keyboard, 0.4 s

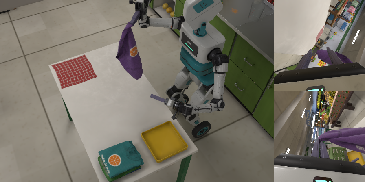R -38 1116 1477, -36 5 -93, 4 100 4, 5. L 115 1572 1249, -79 21 58, -50 -77 -39, 66. Base. Camera 2557, 0 77 64, 100 1 0

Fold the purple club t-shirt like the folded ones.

R> d16 w3 q10 x3 L> d6 f6 w16 i11 l10 x3
